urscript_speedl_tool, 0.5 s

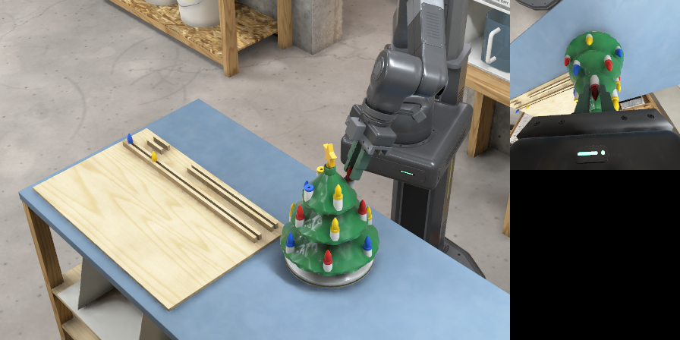R 149 1073 1321, -33 94 -12, 33 0 -94, 17. Base. Camera 1298, -3 63 78, 100 4 0

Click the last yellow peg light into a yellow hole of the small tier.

speedl(in_tool([0.007, -0.001, -0.032, 0.00, 0.00, 0.00]), a=5)
rq_move(195)
set_base([0.000, 0.000, 0.000])
